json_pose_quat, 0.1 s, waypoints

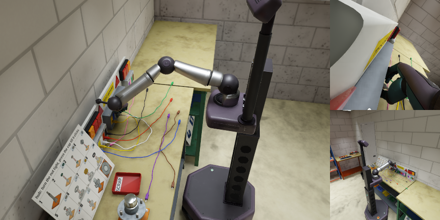R 688 88 924, 14 -13 -98, 6 -99 14, 22, tips 14 28 124, 24 65 125, 5 65 125, -10 42 58, -22 41 53. Base. Camera 72 1393 2070, 19 -76 -62, -97 -24 0
{"arm": {"position": [0.688, 0.088, 0.924], "rotation": [0.068, 0.995, 0.033, 0.067], "gripper": 0.022, "thumb": [0.014, 0.028, 0.124], "index": [0.024, 0.065, 0.125], "middle": [0.005, 0.065, 0.125], "ring": [-0.010, 0.042, 0.058], "little": [-0.022, 0.041, 0.053]}, "base": [0.000, 0.000, 0.000]}

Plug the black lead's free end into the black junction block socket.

{"arm": {"position": [0.681, 0.076, 0.944], "rotation": [0.069, 0.995, 0.034, 0.068], "gripper": 0.023, "thumb": [0.014, 0.027, 0.124], "index": [0.024, 0.066, 0.126], "middle": [0.005, 0.067, 0.125], "ring": [-0.010, 0.041, 0.063], "little": [-0.021, 0.039, 0.058]}, "base": [0.000, 0.001, 0.000]}
